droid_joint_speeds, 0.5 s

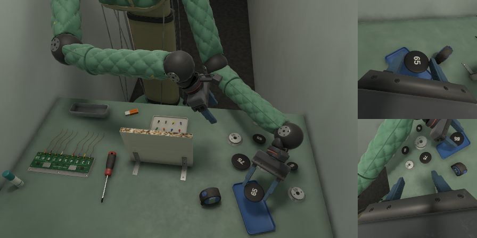R joints 57 -15 -73 76 61 -74 161, 612 520 242, -8 51 -86, 99 15 0, 71. L joints 14 21 36 78 62 -72 115, 784 702 91, 80 -34 -49, -40 -92 -1, 64. Torso joints 856. Camera 1135 583 843, -59 -21 -78, -28 96 -5

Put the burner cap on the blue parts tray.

[0.00, 0.00, 0.00, 0.01, 0.00, 0.00, 0.01, 0.36, 0.05, 0.02, -0.01, -0.17, 0.05, 0.01, -0.14, 0.51, 0.000]
